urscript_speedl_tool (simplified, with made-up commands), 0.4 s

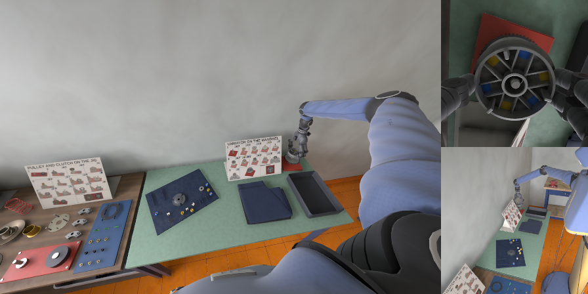R 570 811 791, 4 100 -9, 30 -10 -95, 88, tips 0 -56 177, 15 54 178, -15 54 178. Base. Camera 1733, 0 69 72, 100 0 0

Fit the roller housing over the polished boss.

speedl(in_tool([0.000, 0.004, 0.003, 0.18, 0.00, 0.00]), a=5)
rq_move(133)
set_thumb([0.000, 0.000, 0.000])
set_index([0.000, 0.000, 0.000])
set_middle([0.000, 0.000, 0.000])
set_base([0.000, 0.000, 0.002])
